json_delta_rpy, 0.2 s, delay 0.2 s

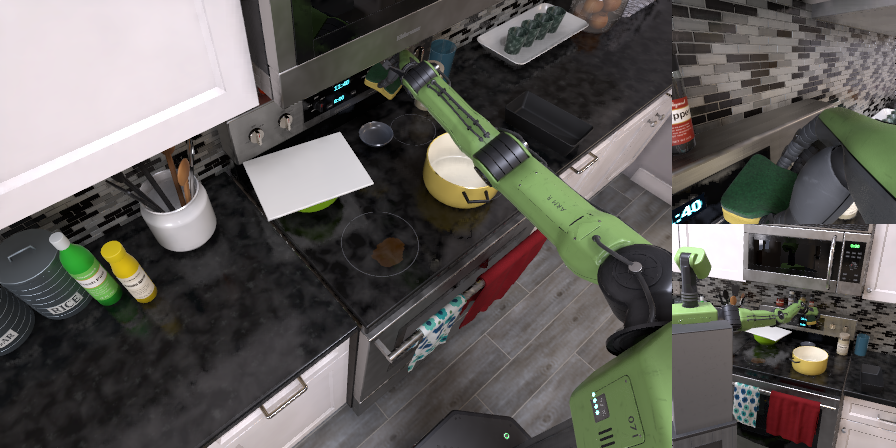R 457 -877 247, 51 -38 -77, -30 -92 25, 46, tips 16 14 125, 21 75 126, 4 75 126, -13 70 122. Camera 467 167 992, 7 -58 -81, -99 -12 -1

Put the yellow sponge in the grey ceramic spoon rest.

{"arm": {"grip": 0.32}}
